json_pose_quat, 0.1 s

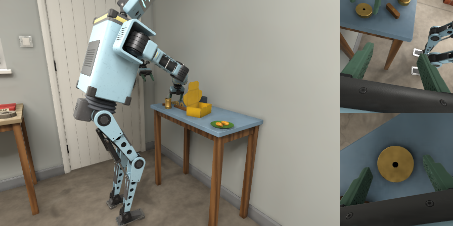R 535 99 780, 10 35 -93, 96 -28 0, 81. L 411 325 935, 0 -77 -64, -100 -1 1, 70. Base. Camera -424 -1254 1140, 53 80 -28, 83 -55 0
{"right": {"position": [0.535, 0.099, 0.780], "rotation": [0.112, -0.786, -0.590, -0.149], "gripper": 0.081}, "left": {"position": [0.411, 0.325, 0.935], "rotation": [0.300, 0.646, -0.636, 0.297], "gripper": 0.070}, "base": [0.000, 0.000, 0.000]}

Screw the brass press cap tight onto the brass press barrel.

{"right": {"position": [0.535, 0.104, 0.769], "rotation": [0.111, -0.786, -0.590, -0.149]}, "left": {"rotation": [0.299, 0.646, -0.636, 0.298]}}
